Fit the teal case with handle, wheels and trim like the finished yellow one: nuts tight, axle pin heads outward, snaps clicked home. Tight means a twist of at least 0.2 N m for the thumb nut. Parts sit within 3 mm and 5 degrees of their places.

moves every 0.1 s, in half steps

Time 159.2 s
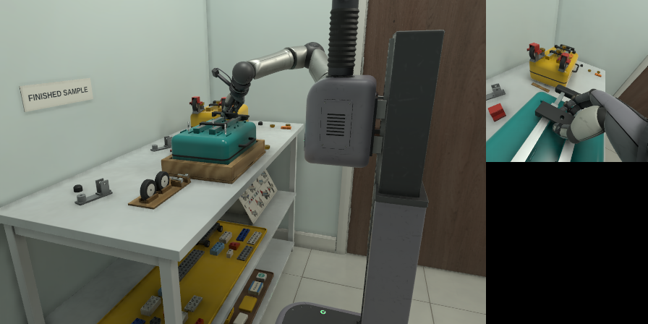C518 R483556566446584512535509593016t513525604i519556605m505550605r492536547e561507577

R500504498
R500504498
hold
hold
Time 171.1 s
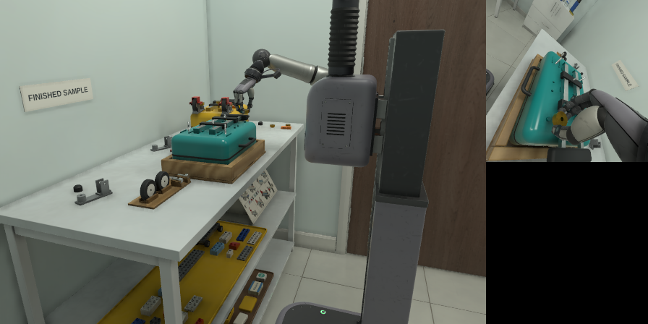C518 R501554571500600500424500435017t513522604i520553606m505551605r491536547e586532581

R394474387
R398482390
R412488405
R427490422
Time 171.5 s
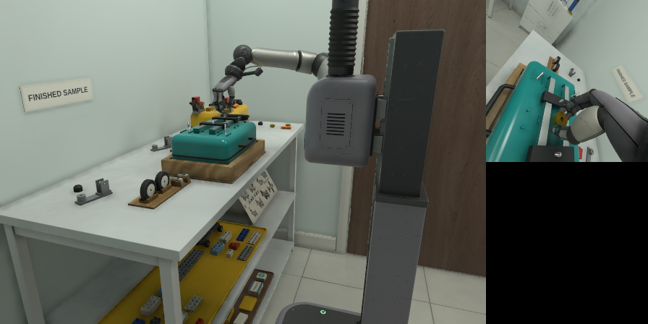C518 R484550553501600500424500435017t513522604i520553606m505551605r491536547e572516581

R444496439500500502500
R456500451
R466510463
R474516473t501513497
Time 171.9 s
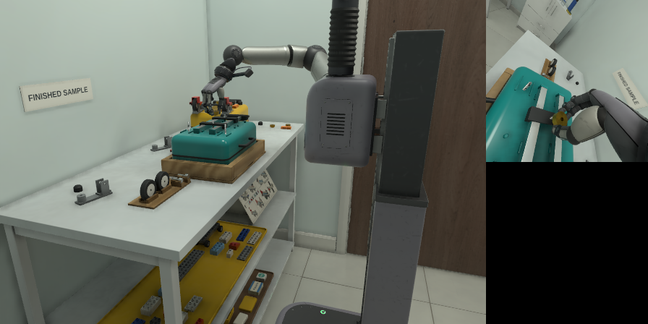C518 R475551544500600500424500435017t513522604i520553606m505551605r491536546e564510578

R485514483
hold
hold
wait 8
R501502496
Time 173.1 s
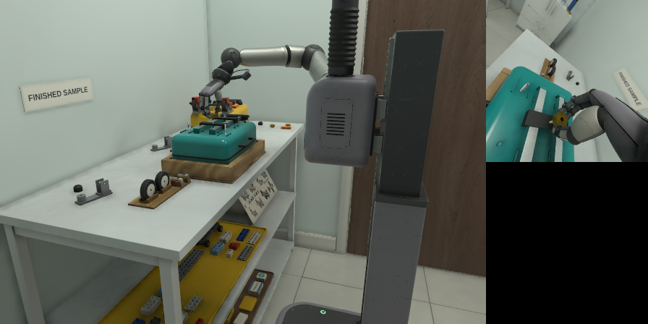C518 R474552543500600500424500435017t512522605i520552606m505551605r491536546e562509578

R501504496
R501506496
hold
hold
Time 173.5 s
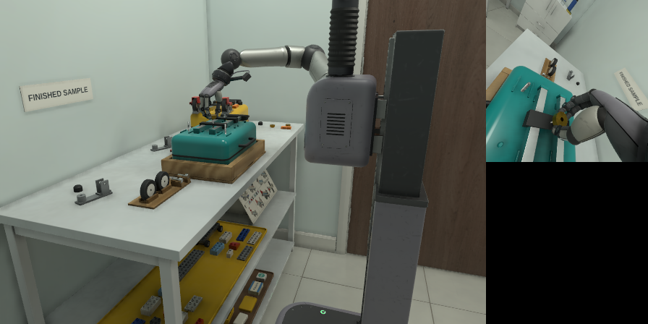C518 R474553542500600500424500435017t512522605i520552606m505551605r491536546e562509578

R500500498
R500502498
R500504498
R500506498
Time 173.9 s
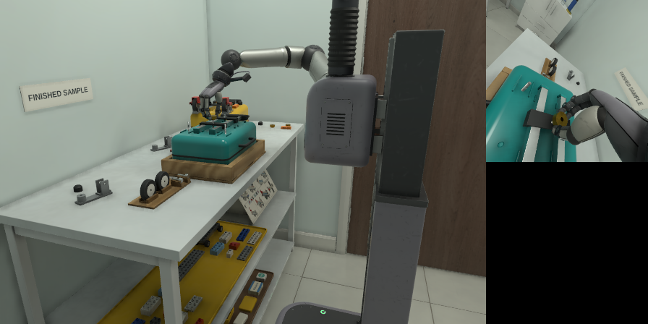C518 R474554542500600500424500435017t512522605i520552606m505551605r491536546e562510578

hold
hold
hold
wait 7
R500502498t502517495i498489496m500495497
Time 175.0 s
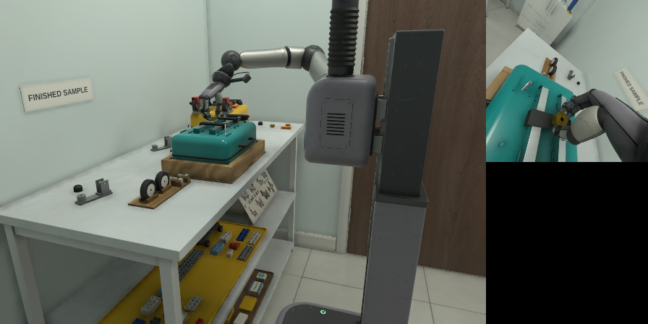C518 R474554542500600500424500435017t512522605i520552606m505551605r491536546e562510578

R500506498t502518495m500494497
hold
R500504498500506500500
R500502498500542500500
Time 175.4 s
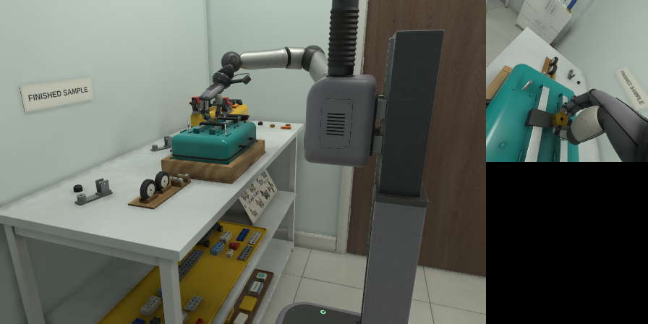C518 R474555542500600500423500436017t512522604i520552606m505551605r491536547e562510578

R500502500502582500500
R502500500502610500500
R502500500500620500500
R502500500500626502500
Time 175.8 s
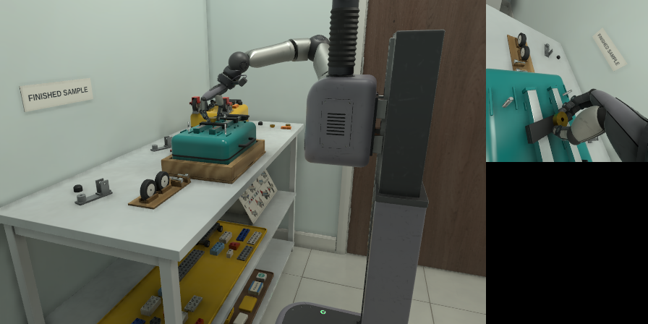C518 R474556543501600500400501490017t511522604i520552605m505551605r491536546e565502575

R502498500500628502500
R502498500500632502500
R502498500502636502500e430414404
R502498498502638502500
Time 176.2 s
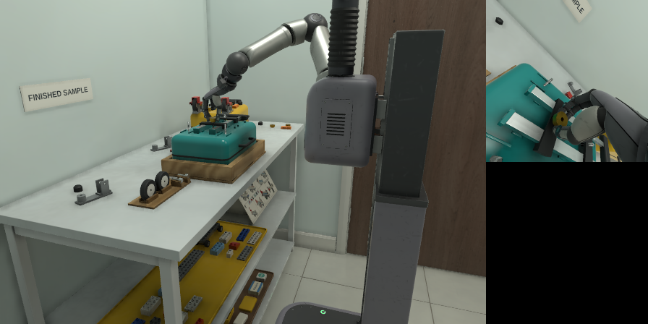C518 R475556543501600500421501561017t511522604i520552605m505551605r491536546e559485561

R502500498502638502500
R502498498502638502500e406468404
R503498496502636500500
R501500496502636500500e408504426
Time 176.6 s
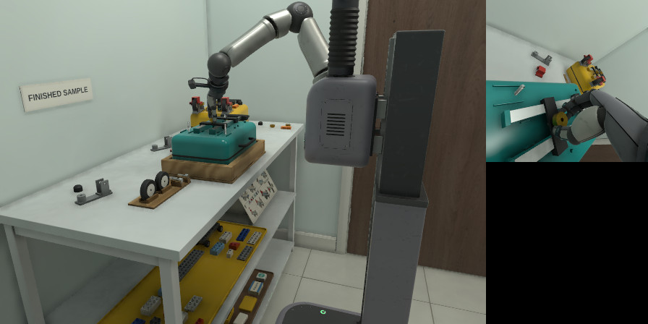C518 R475556543500600500488500599017t511522604i520552605m505551605r491536546e544478545

R501500494502636500500t504517495m500495498
R501500494500636500500t502508498i499495499m500497499
R501500494500636500500t501500500i500501500m500500499
R499498494500608500500t500498500i500502500m500501500e444526459
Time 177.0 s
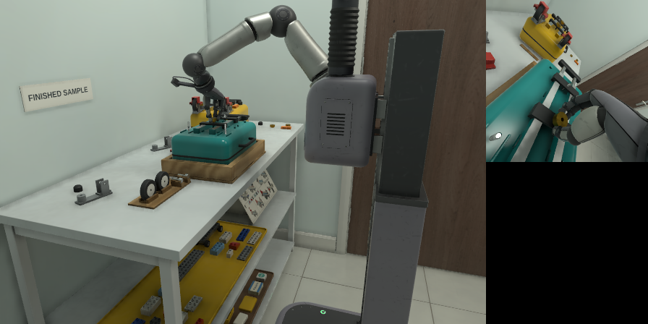C518 R475556543500600500561500579019t510521605i520553606m505552605r491536546e530481536

R497496495500566500500t500497500i500503500m500502500
R497496495500500500500t501496500i500503500m500503500
R498496498500438500500t501494500i500508500m500509500r500499502
R500498498500392500500t501497500m500509500r500498505e554464514
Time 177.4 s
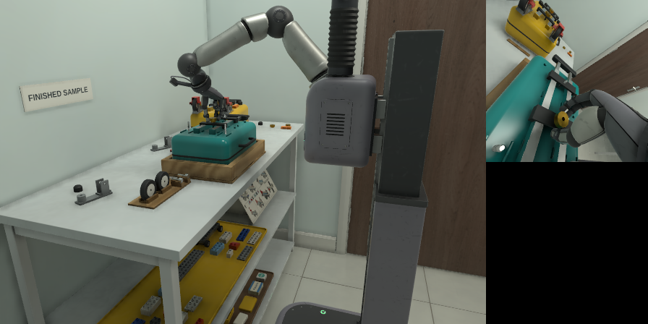C518 R474555542500600500560500580031t511516605i520560606m505559605r491536548e528482532

R500498498500370500500t501499500m500506500r500498506e573464536
R500498498500362500500r500498505
R500498498500360500500t501501500r500499504e590480565
R501498496500360500500m501499500
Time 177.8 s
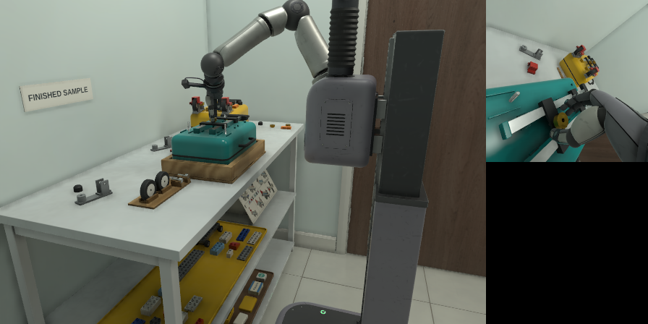C518 R474555543500600500485500599034t512516604i520563606m505563605r491533554e540477539

R501498496500360500500e597512593
R501498496500360500500
R500498498500362500500
R500498498500364502500r500500501e586572611
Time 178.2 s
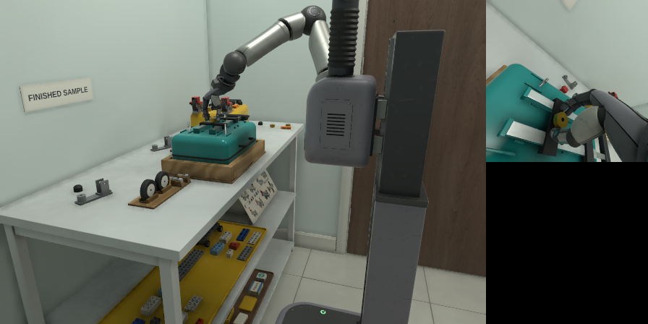C518 R475555542501600500419501558033t512516604i520563606m506562605r491533555e556480555

R501500496500368502500e570602616
R500500498500370502500e552618607
R500500500502374502500
R500498502502376502500
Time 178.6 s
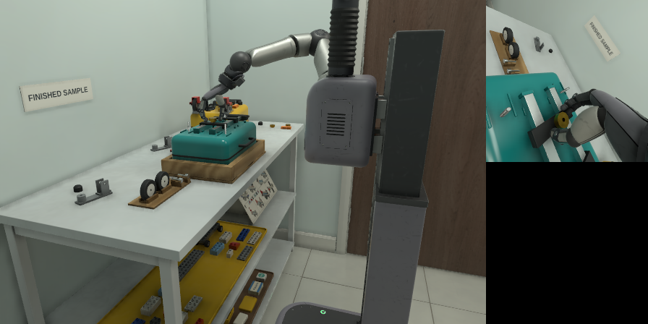C518 R475555542501600499400501497033t512516604i520563606m506562605r491533556e565497572

R500498500502376502500
R500498500500374502500
R498498500500368502500
R498498498498364502500
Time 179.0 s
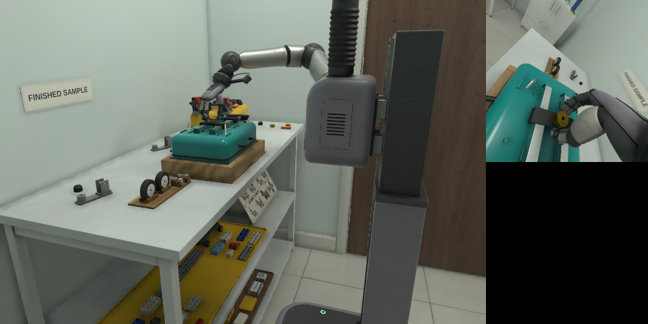C518 R475555543501600501433502426033t512516604i520563606m506562605r491533556e561508577

R499498496498360502500e406524489
R499498496498358502500
R499498496498358502500
R501498496498358502500t500503500i500495500m500497500
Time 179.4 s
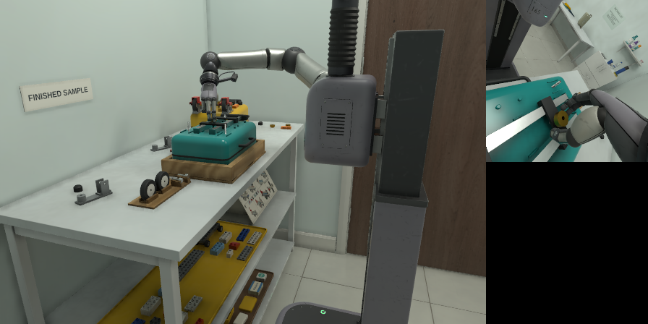C518 R474555543500600501507501400033t512517604i520563606m506562605r491533556e545511574

R501498496498358500500t500505500i500493500m500495500
R501498496498364500500i500493500m500495500
R501498496498400498500t500504500i500494500m500495500
Rt500504500i500498499m500495500
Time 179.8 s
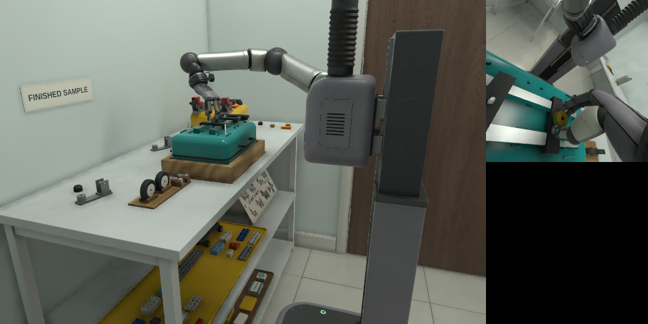C518 R474555542500600500569500428022t512521605i520556606m506556605r491533556e529511566

R502498498500478500500t500504500
Rt501505499i499494499m499498499r500500499
R502498498t501511497i499491498m499496498r500500498
Rr500500497
Rt501512497i499491498m500494498
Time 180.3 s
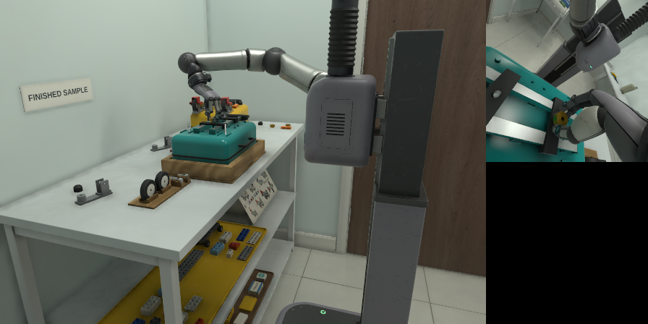C518 R474555542500600500573500432018t512523604i521554606m505554605r491533553e528511564

Rr500500498
Rt502512497m500495498r500500498
Rr500500498
hold
Rt502511497i498493498m500496499r500500498
Rt502510497m500497499r500501498
Rr500501498
Rr500501498
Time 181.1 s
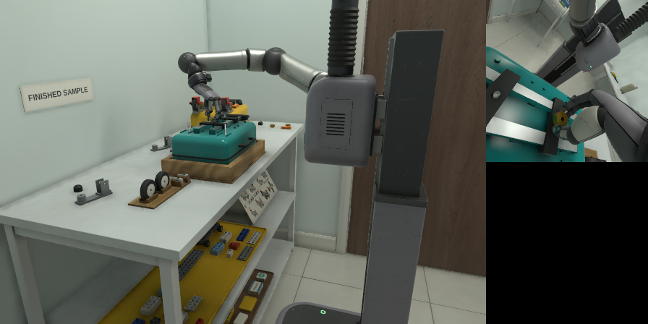C518 R475555542500600500573500432018t512523604i520554606m505554605r491534549e528511564

R500498498500506500500t502512497i499492498m500495498
R500498498500540500500r500501499e523506520
R500498500502584500500
R502498500502618500500r500501499
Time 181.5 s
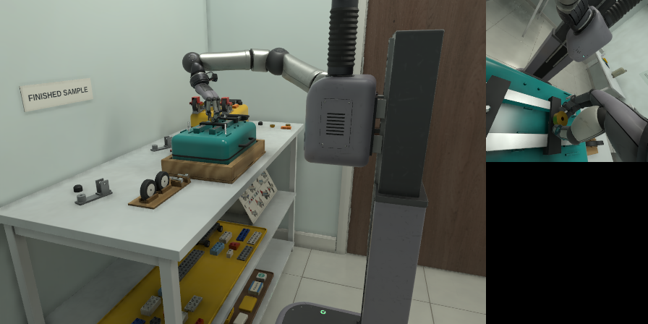C518 R474555542500600501552501414018t511523604i521554606m505554605r491535547e531512567

R502498500500634500500
R502498498500638500500t503514496i498490497m500494498
R500498498498640500500t504515496e612498543
R500498498498640502500t504516495i498489496m500493497
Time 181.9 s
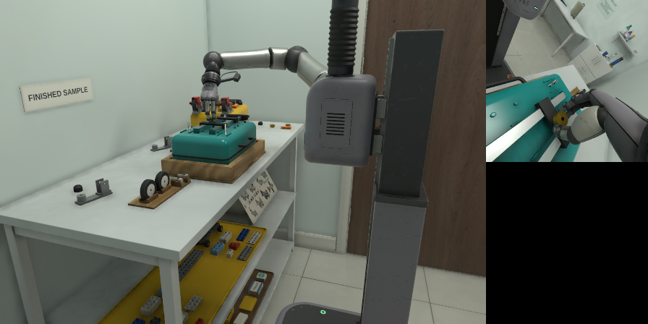C518 R474555543501600501476502403018t511523604i520554606m505554605r491536547e548510575

R500498498498640502500
R500498498500636502500e590482510
R501498496500632502500t504518494i498488496m499492497
R501498496500628502500t504520494i497487496
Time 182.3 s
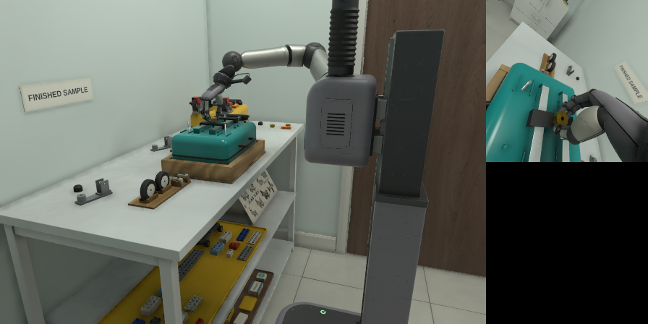C518 R475555543501600501415502448017t512524604i521554606m505553605r491536547e562508577

R501498496499626504500m500492497e528412456
R501498496500624502500
R501498496500624502500t504518494i499489496m500494497e483396426
R500498498502628502500t504515496i499490497m500495498e461420432
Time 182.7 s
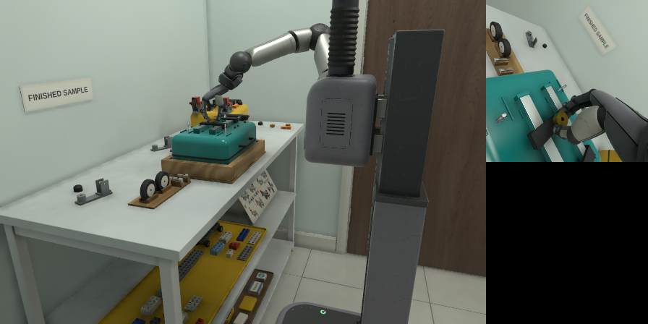C518 R475555542501600499401501516017t511523604i520553606m505553605r491536547e565492569

R500498498502634502500t504513496i499491497m500496498e438432426
R498496498504638503500
R498498498504640501500i498492498e408442400
R499496496504640501500t503516495i498491497m500495498
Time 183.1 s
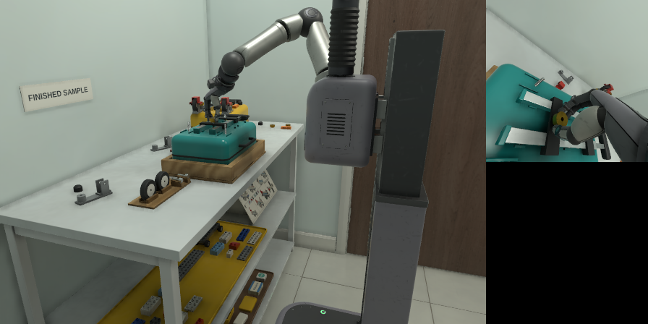C518 R475556543501600499441501581018t512522604i520553606m505553604r491536547e553481556

R499498496502640500500t504521493i498489496m499493497e403478407
R499496496502640500500t504522493i498488496
R499498496502640500500t505522492i498488496m500492497
R499496496502640498500t503515496i499492498m500495498
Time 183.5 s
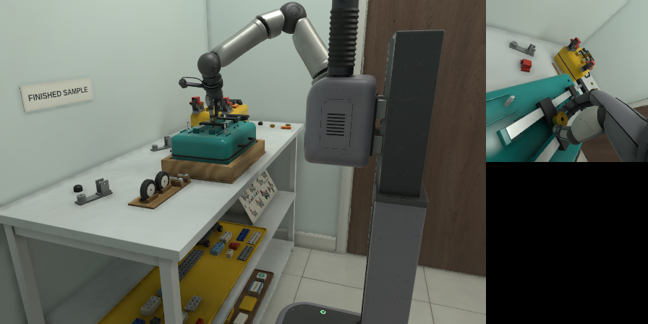C518 R475556543500600500517500599017t511523604i520553606m505553604r491536547e538479541

R499496494502640498500t501503500i500498500m500499500
R499498496500628498500t500499500i500501500m500501500
R499498496500586500500t500498500i500502500m500502500e457522470
R501500496500532500500t501497499i500503499m500503499
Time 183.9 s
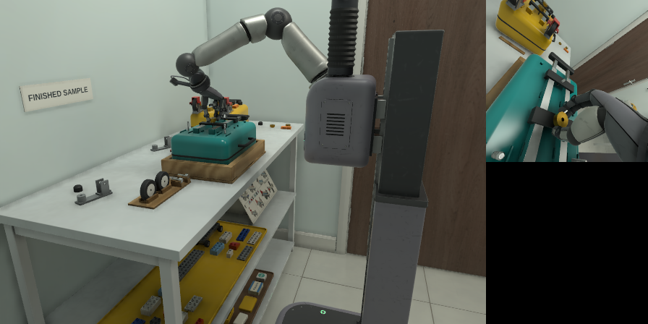C518 R474556543500600500571500570022t511521605i520555606m505555605r491536547e527483533

R501498496500462500500t501495500i500507500m500505500r500500501
R503498496500410500500t501496500i499508500m500507500r500499504
R502498498500376500500i500505500m500505500r500498505e566464530
R502498498500364500500r500498506
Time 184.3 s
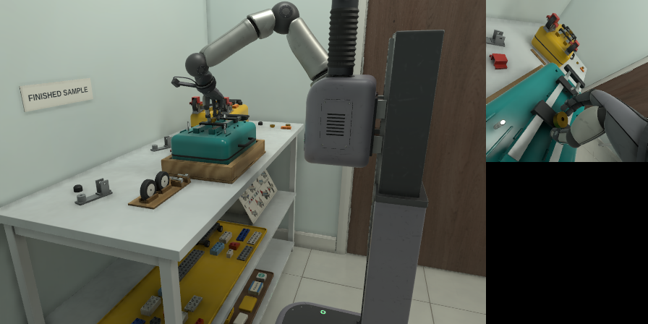C518 R475556543500600500533500594033t512517604i520563606m505562605r491534551e532479533

R500498498500360500500e584478564
R499498496500360500500r500500503
R501498496500360500500m500500501e594506588
R501498496500360500500r500500501
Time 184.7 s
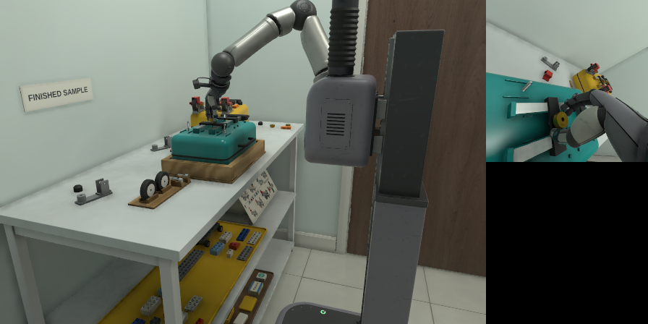C518 R474555543501600499455501589034t512516604i520563606m505562605r491534555e546476544

R501500496500362500500e594546608
R500500498502362500500r500500501
R501500496502366502500e577588612
R500498498500370502500e561612611
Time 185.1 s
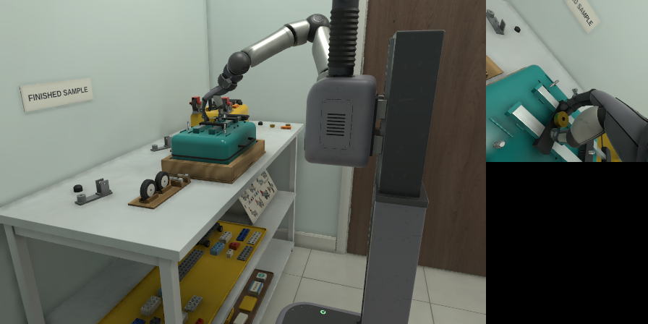C518 R475556542501600500405501531034t512516604i520563606m505562606r491534556e561486562

R500500500500374502500
R500498502500376502500
R498498502500376502500
R500498500500374502500
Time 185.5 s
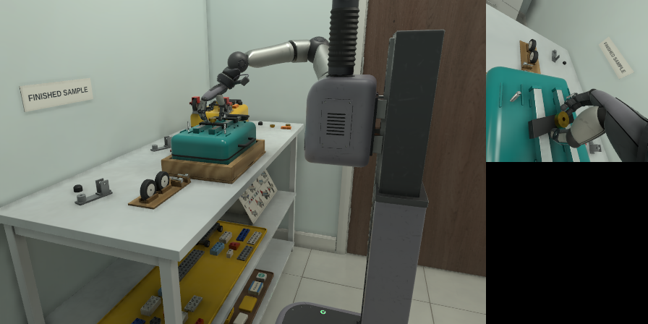C518 R475556542501600500408501462034t512516604i520563606m505562606r491534556e565503575

R500498500500370502500
R500498498500364502500
R499498496497360504500e414530495
R499496494497358504500
